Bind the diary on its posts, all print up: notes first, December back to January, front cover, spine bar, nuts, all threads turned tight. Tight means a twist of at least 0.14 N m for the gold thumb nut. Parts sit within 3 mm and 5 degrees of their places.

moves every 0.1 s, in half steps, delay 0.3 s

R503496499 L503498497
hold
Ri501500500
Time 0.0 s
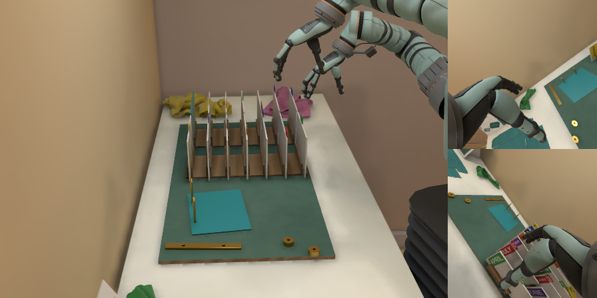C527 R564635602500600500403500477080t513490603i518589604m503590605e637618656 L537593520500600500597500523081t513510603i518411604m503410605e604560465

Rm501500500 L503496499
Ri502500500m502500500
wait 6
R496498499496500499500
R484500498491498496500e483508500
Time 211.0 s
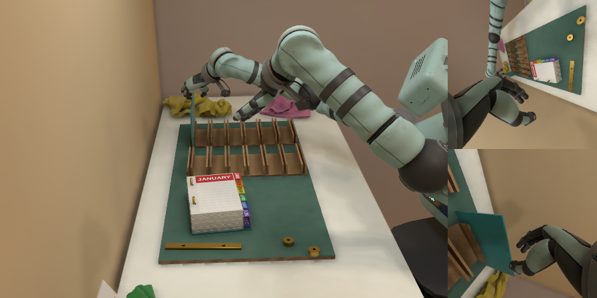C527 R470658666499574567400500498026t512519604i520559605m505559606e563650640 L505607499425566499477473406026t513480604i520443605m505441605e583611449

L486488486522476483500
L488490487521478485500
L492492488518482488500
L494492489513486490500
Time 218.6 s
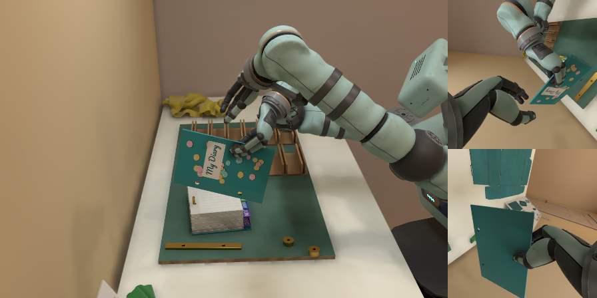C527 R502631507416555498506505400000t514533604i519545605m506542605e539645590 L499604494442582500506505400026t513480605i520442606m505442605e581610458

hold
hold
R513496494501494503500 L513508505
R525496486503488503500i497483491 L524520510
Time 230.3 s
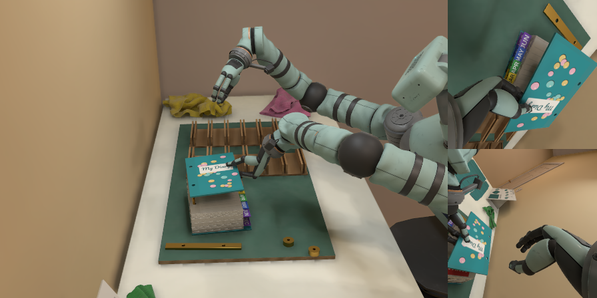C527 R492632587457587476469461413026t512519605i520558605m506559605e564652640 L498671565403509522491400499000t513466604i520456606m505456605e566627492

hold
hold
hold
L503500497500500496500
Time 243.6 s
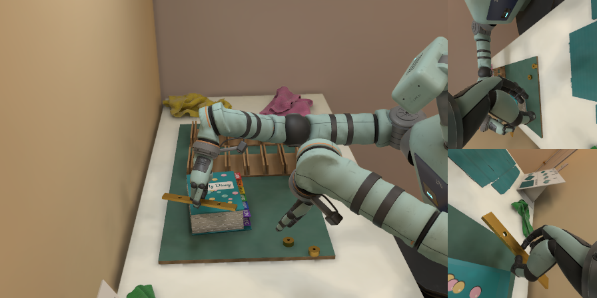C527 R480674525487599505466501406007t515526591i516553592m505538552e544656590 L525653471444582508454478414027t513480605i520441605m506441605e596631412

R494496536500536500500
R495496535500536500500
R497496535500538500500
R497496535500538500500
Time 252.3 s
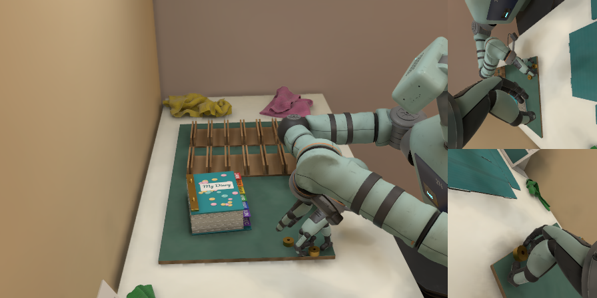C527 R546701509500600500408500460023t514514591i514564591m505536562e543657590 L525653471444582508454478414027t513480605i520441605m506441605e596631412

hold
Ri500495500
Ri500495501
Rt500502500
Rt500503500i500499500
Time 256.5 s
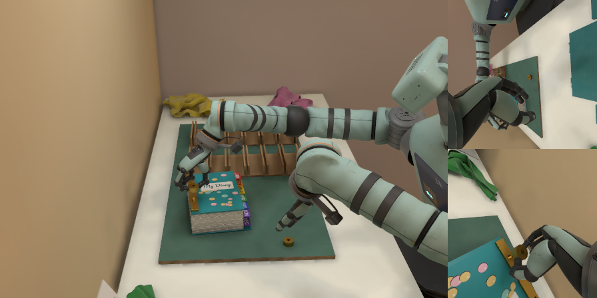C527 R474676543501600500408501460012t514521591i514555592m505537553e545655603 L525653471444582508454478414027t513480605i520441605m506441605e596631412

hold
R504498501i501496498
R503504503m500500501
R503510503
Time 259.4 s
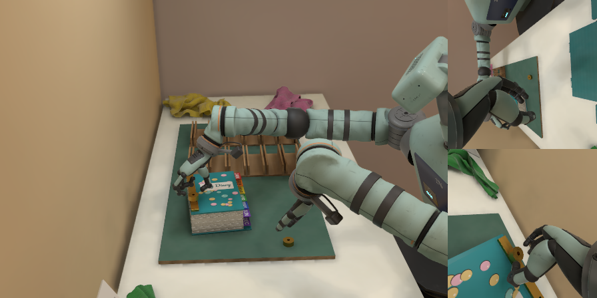C527 R475678543500600500408500460024t514514591i513564592m505537561e545656604 L525653471444582508454478414027t513480605i520441605m506441605e596631412

R601498459
R602498457
R601500459
R600502461
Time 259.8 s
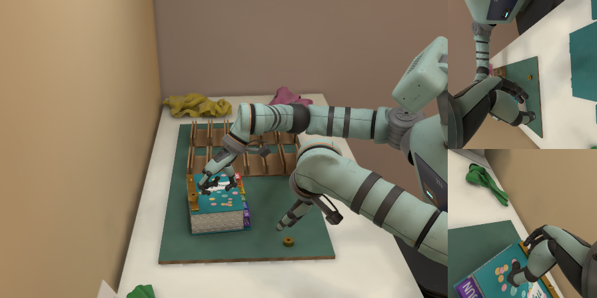C527 R493675536499600500408499460024t514514591i513564592m505536562e546655608 L525653471444582508454478414027t513480605i520441605m506441605e596631412

R593510462
R581522466e494502476
R562534473e493518480
R546544482
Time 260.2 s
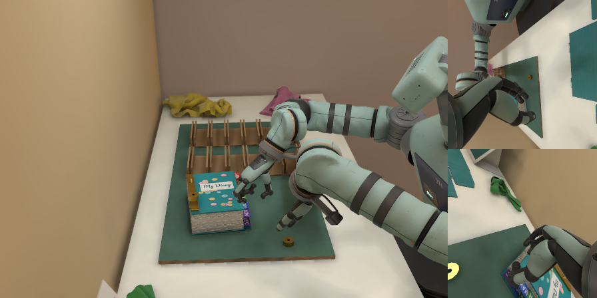C527 R515675526499600500408499460024t514514591i513564592m505536562e546651608 L525653471444583508454478414027t513480605i520441605m506441605e596631412

R532552489
R524552494
R519544497
R512530496
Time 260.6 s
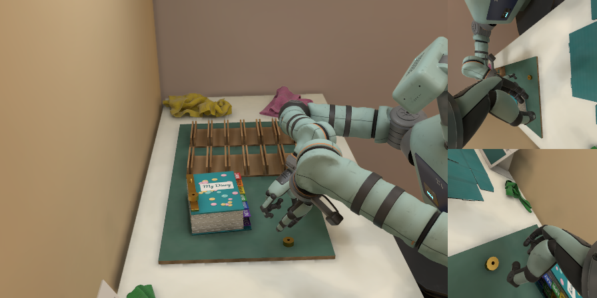C527 R529683520500600500408500460024t514514591i513564592m505536562e545653603 L525653471444583508454478414027t513480605i520441605m506441605e596631412

R508514497
hold
hold
hold
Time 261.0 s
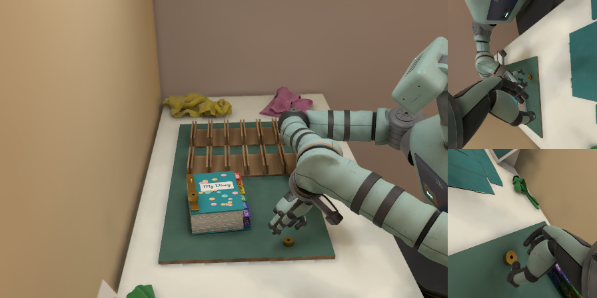C527 R532693519500600501408500460024t514514591i513564592m505536562e545658602 L525653471444582508454478414027t513480605i520441605m506441605e596631412

R501508503
R501518503
R502522501
R502520501
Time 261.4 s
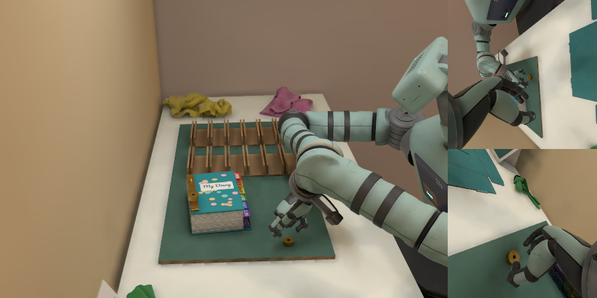C527 R532694519500600500408500460024t514514591i513564592m505536562e545659602 L525653471444582508454478414027t513480605i520441605m506441605e596631412

R502516501
R504512501
R503506503
hold
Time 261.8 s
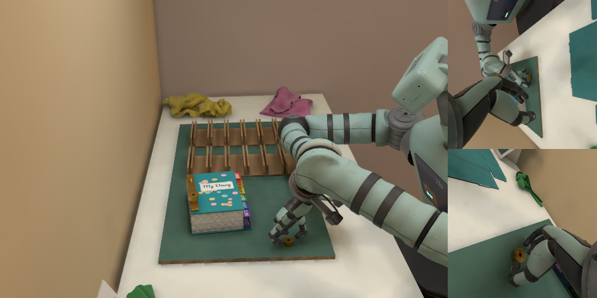C527 R532699519500600501408500460024t514514591i513564592m505536562e545662602 L525653471444582508454478414027t513480605i520441605m506441605e596631412

hold
R502496501
Rt500503500i501497500
Rt500505500i501495500
Ri501495500
Ri500495500
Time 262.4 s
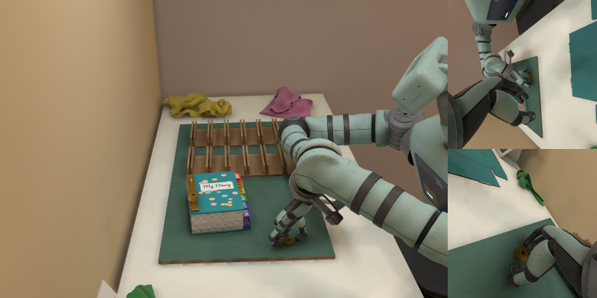C527 R532701519500600500408500460023t514514591i513564592m505536562e545664602 L525653471444582508454478414027t513480605i520441605m506441605e596631412

Rt500502500i500495500
Rt500502500i500495500
Rt501503500i501495500
Rt500500499i500499499
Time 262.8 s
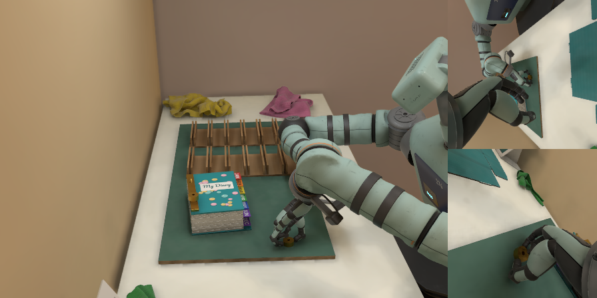C527 R532701519500600500408500460016t514519591i514558592m505536562e545664602 L525653471444582508454478414027t513480605i520441605m506441605e596631412

Rt500503499i501496498m500500498
Rt500506498i501494497m500500497
Rt500507498i501493497
Rt500508498i501491497m500500497
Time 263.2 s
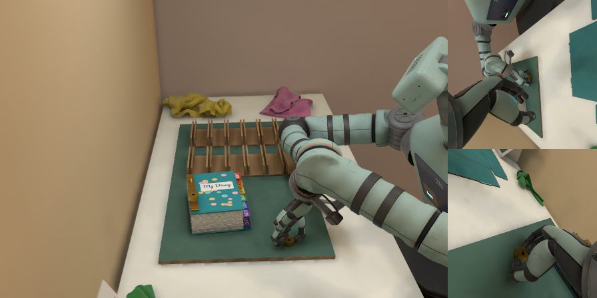C527 R532701519500600500408500460014t514519591i514555592m505536562e545664602 L525653471444582508454478414027t513480605i520441605m506441605e596631412

Rt501508497
Rm500500497
hold
hold
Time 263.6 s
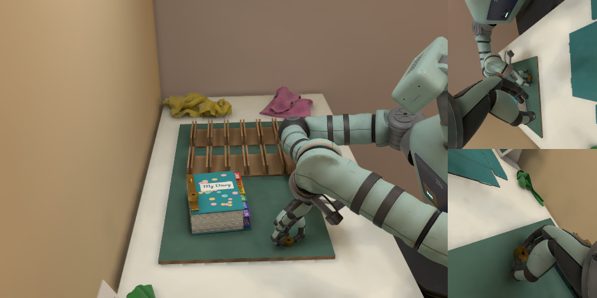C527 R532701519500600500408500460012t514521591i514555592m505536559e545664602 L525653471444582508454478414027t513480605i520441605m506441605e596631412

R502496501t500507497m500500498
R502488501
R502474501
R502456501i502491496m500501498
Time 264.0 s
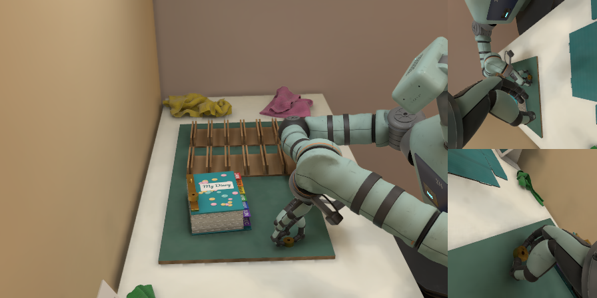C527 R532701519500600500408500460012t515521591i514555592m505536556e545663602 L525653471444582508454478414027t513480605i520441605m506441605e596631412

R504438501
R503424503
R499414504e501454498
R486416514
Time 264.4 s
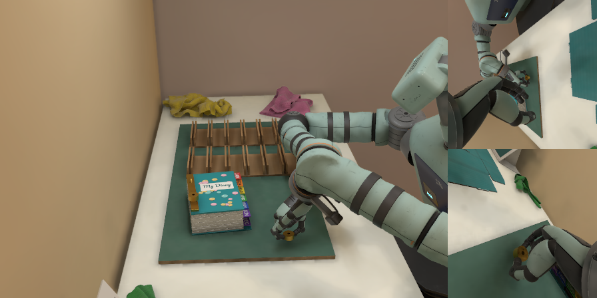C527 R532694519500600500408500460012t515521591i515555592m505537554e545660602 L525653471444582508454478414027t513480605i520441605m506441605e596631412

R470430527
R450458544
R433484559
R424496564
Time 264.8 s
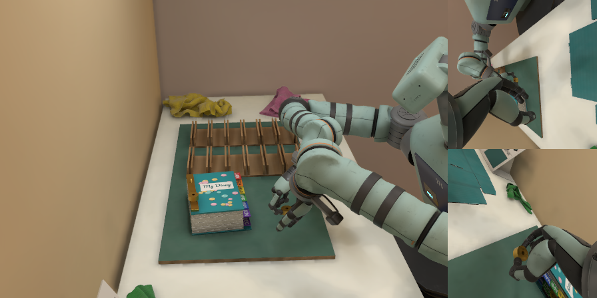C527 R530677520500600500408500460012t514521591i515555592m505538553e545649602 L525653470444582508454478414027t513480605i520441605m506441605e596631412

R424496564
R428496561
R426496561
R425498563499502502500
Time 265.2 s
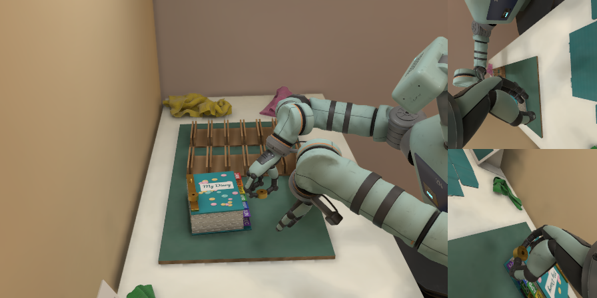C527 R515674533501600500408501460012t514521591i515555592m505538553e547650612 L525653471444582508454478414027t513480605i520441605m506441605e596631412

R425498563
R425496563
R425496563
R428496561
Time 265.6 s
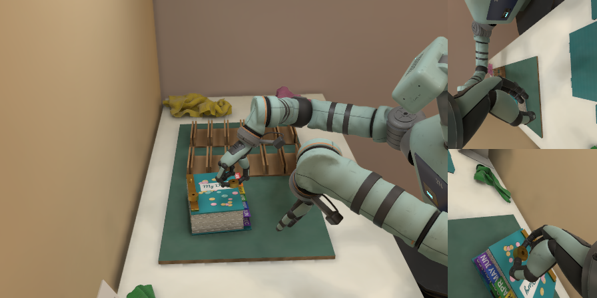C527 R498674546501600500408500460012t514521591i515555592m505538553e550654618 L525653471444582508454478414027t513480605i520441605m506441605e596631412

R429498560
R438500553
R451504541
R473512524
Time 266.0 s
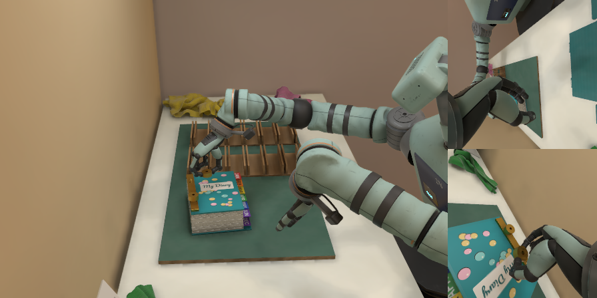C527 R481673559501600500408500460012t514521591i515555592m505538553e550656619 L525653471444582508454478414027t513480605i520441605m506441605e596631412

R493514508
R502508501
hold
hold
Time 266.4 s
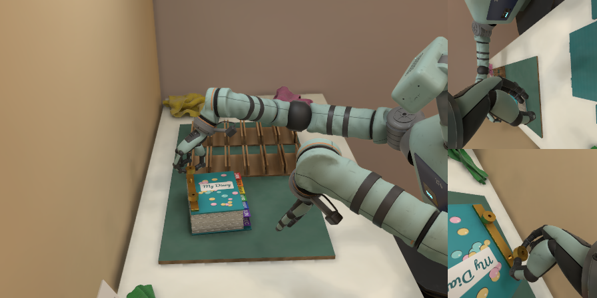C527 R471676567500600500408500460012t514521591i515555592m505538553e549657617 L525653471444582508454478414027t513480605i520441605m506441605e596631412

R503496499
R503498499
R504504500
R504510500
R504512501
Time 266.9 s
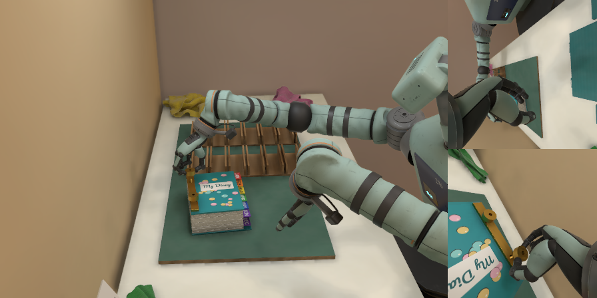C527 R471677567500600500408500460012t514521591i515555592m505538553e549658617 L525653471444582508454478414027t513480605i520441605m506441605e596631412

R504512501
R504508501
R502506501
R502506501
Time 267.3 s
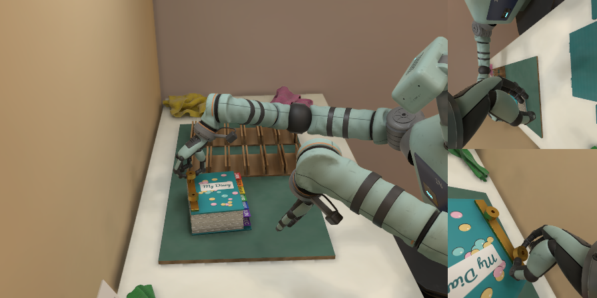C527 R471680567500600500408500460012t514521591i515555592m505538553e549659618 L525653471444582508454478414027t513480605i520441605m506441605e596631412

R503506499
hold
hold
hold
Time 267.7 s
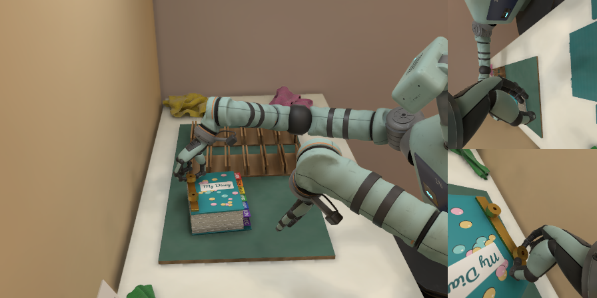C527 R471682567500600500408500460012t514521591i515555592m505538553e550660618 L525653471444582508454478414027t513480605i520441605m506441605e596631412

Lt504498500i500496500
Lt523488498i501481500m500489503
Lt539471488i502462494m500467502
Lt539456474i502448480m499443489
Lt519449464i501459478m498446480
Lt497457467i500478485m498465480
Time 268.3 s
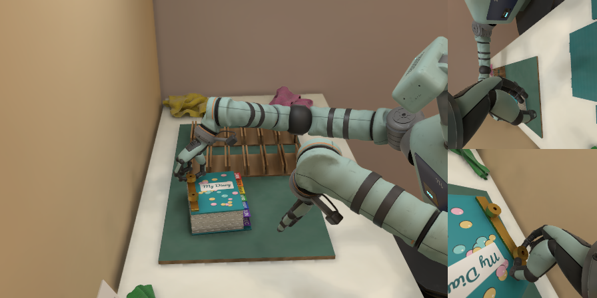C527 R471682567500600500408500460012t514521591i515555592m505538553e550661618 L525653471444582508454478414028t520478605i520435606m506439606e596631412

Lt487474480i500493493
Lt492491493i499502502m500496497
Lt496504504i494519515m499518512
Lt495517511i491544521m499558516
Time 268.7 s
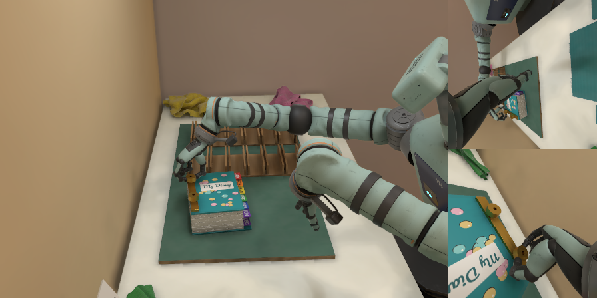C527 R471682567500600500408500460012t514521591i515555592m505538553e550661618 L525653471444582508454478414031t559424569i522383586m504377592e596631412

Lt486529511i494563515m501583488
Lt476537503i498556504m502567464
Lt476533495m503532463
Lt483520494
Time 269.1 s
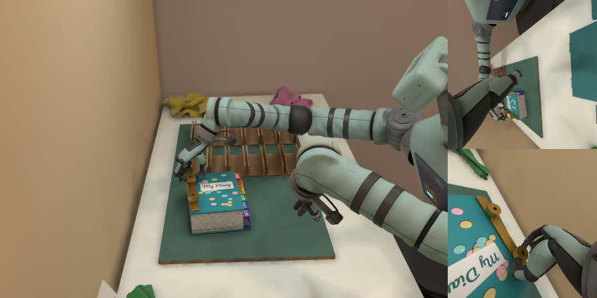C527 R471682567500600500408500460012t514521591i515555592m505538553e550661618 L525653471444582508454478414008t548420569i516403601m503397603e596631412

Lt490512498m500502494
Lt495504497i500499500m500501495
Rt500503499i500495498 L500498506503498499500
R504500501t499500500i500499500 L496500516504496495500t497502498i500499500
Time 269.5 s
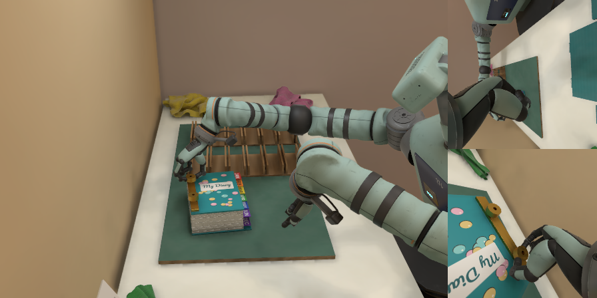C527 R471682567500600500408500460012t514521591i515555592m505538553e550661618 L525653471444582508454478414000t525457571i515463603m505463567e596631412

Rt500499500i500501500 L490504530511492489500t498500498
R502498501t500498500i500502500 L483508547517488485500t499500497i500499500
R502496501t500497500i500502500 L480510561519484480500t499499498i500499500e459510527
R502494501t500496500i500503500 L478512566522482479500i500499500
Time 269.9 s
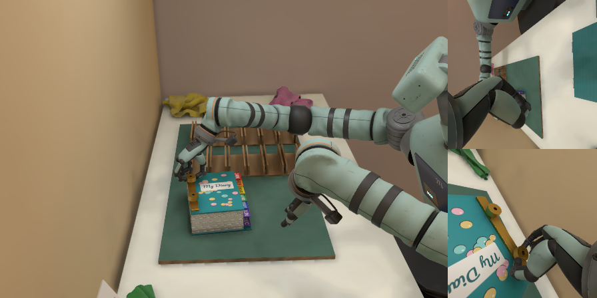C527 R472682567500600500408500460012t514521591i514556592m505538553e550661618 L525653472445583509455480413000t521464570i515462604m505464562e595631413

R504484501500498500500t499493500i499507500m500499503 L474512569523482479500i500499500
R504470500t499496500m500500505 L475514568524482477500t499499499
R503462499500496500500t500499499i499503499m500500505 L477514568524480477500
R501462498500492500500t500501500m500500505 L477514568523480479500
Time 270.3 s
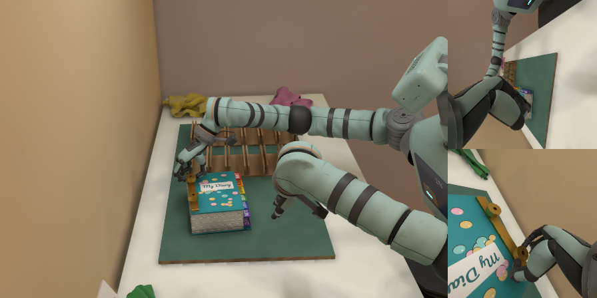C527 R471682567500600500408500460017t514518591i515558592m505538553e550660618 L520656485456589515464498407000t520464569i515463603m505464562e587634418

R502472501m500500504 L475514568523480479500
Rm500500503 L475514568524480477500t499498499
R502496501500498500500m500500502 L475514568524482477500
R503496499 L478516566524482477500
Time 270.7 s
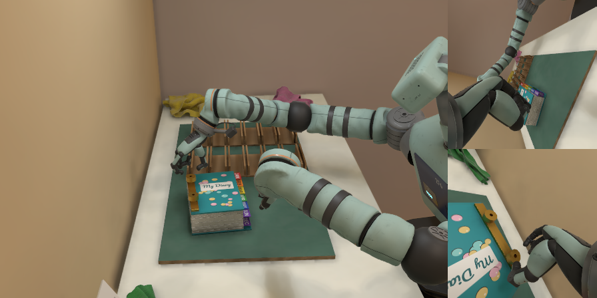C527 R471675567500600500410500457023t513515590i514564592m505537559e549657617 L514660500469592526480520404000t519465569i515464603m505464562e578639425

L478516566523480479500
L478516566523480479500
L475518568523480479500
L475524568524480477500
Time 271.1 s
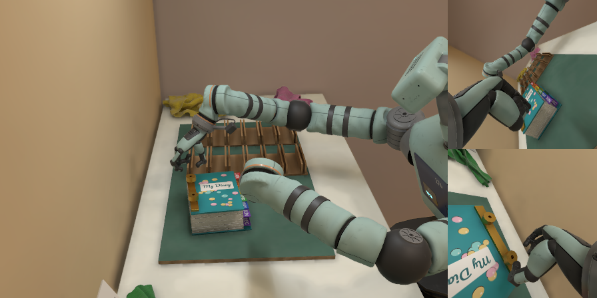C527 R471674567500600500410500456022t513515591i513563591m505537562e549656616 L509664515482590538498539408000t518464569i515464603m505464562e571645433

L478534565523480479500
L480542561523482481500
L482538549518486483500
L489528532513490490500
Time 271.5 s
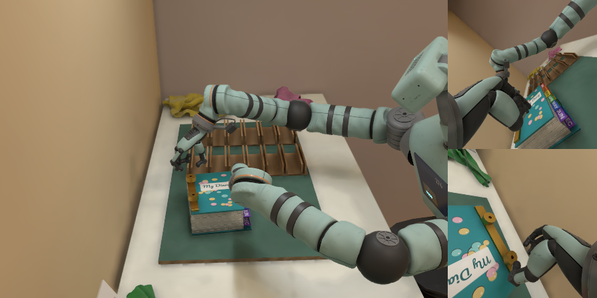C527 R471674567500600500410500456022t513515591i513563591m505537562e549656616 L503668531490585552519553417000t518464569i515464603m505464562e565652442

L497514518508492497500
L502504505503496499500
hold
hold
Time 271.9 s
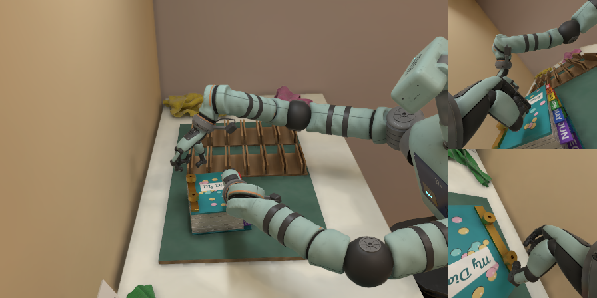C527 R471674567500600500410500456022t513515591i513563591m505537562e549656616 L499676542495578562535559427000t518464569i515464603m505464562e563661450

R503498499
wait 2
R503496497 L504496495
hold
R505496498
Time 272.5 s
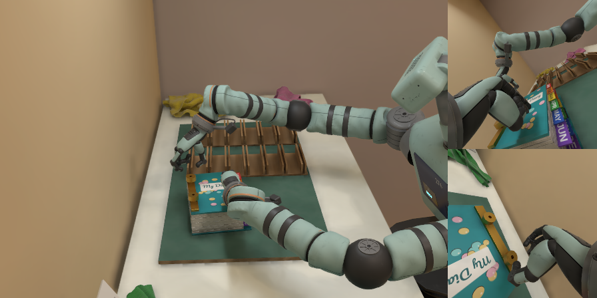C527 R471674567500600500410500456022t513515591i513563591m505537562e549656616 L499677543494578563536560429000t518464569i515464603m505464562e563662450

hold
hold
R503498499
Rt500499503i500503505m500500504
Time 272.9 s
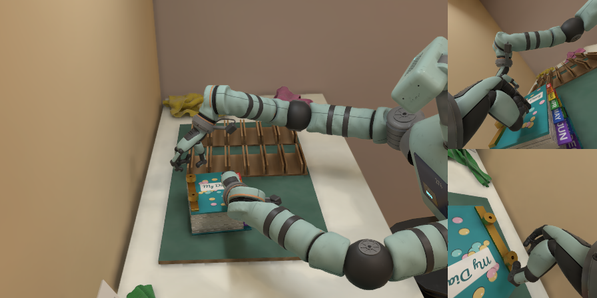C527 R471674567500600500410500456022t513515591i513563591m505537562e549656616 L499677542494578563536560429000t518464569i515464603m505464562e563662450

Rt501492510i501511512m499503519
Rt502483513i503519513m499521536
Rt500479509i504520507m500541536
Rt500482503i505510502m501548523
Rt498490499i504506499m501532507
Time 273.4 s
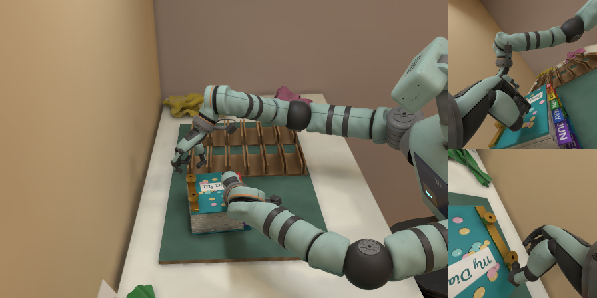C527 R471674567500600500410500456026t513513595i513568598m505536569e549656616 L499677542494578563536560429000t518464569i515464603m505464562e563662450

Rm501517500
hold
Rt500504501i501497501m500496500
R503498499t500509501i500491501m500489500 L504504500
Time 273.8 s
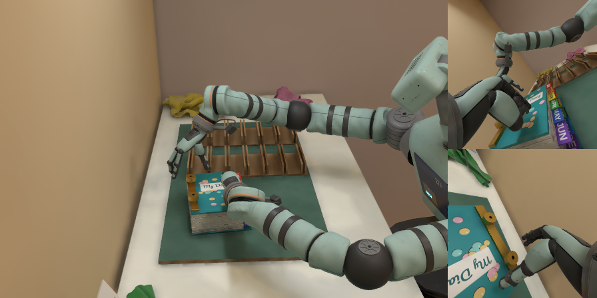C527 R471674567500600500410500456080t514490604i519587605m505583606e549656616 L499677542494578563536560429000t518464569i515464603m505464562e563662450

R503502499t500514501i500489501m500487500 L504512500
R504504500t500513500i500489500m500488500 L503518499
R504504500500498500500t500512500i500490500m500488500 L503518499
R503504499t500512500i500489500m500488500 L504512500
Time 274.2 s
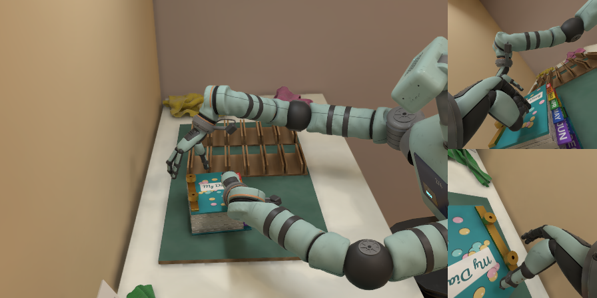C527 R471674567500600500410500456077t513494604i520585606m505583605e549657616 L499678542494578563536560429000t518464569i515464603m505464562e563662450

R503504497t500507500i500489500m500490500 L504506500
R503504497499498502500t500505500i500491500m500495500 L503506499
R503504499t500504500m500497500 L503506499
R502506501 L503508499i499498501
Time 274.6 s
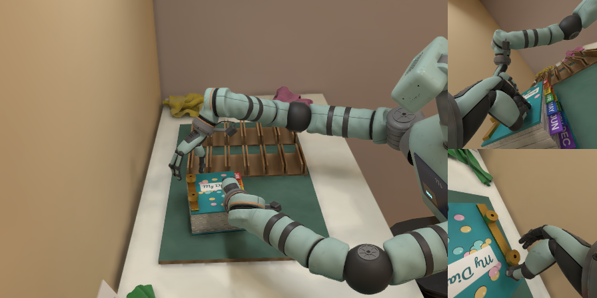C527 R471676567500600500411500455043t513511605i520569606m505566605e549658617 L499682543494578563536560429000t518464569i515464603m505464562e563665450

R502506501i500497500 L503510499
R502506501500498500500t501511498i500493499m500494499 Li499497501
R502506501t500502500i500499500m500499500 Li499497501
R500504500t500499500i500502500m500501500
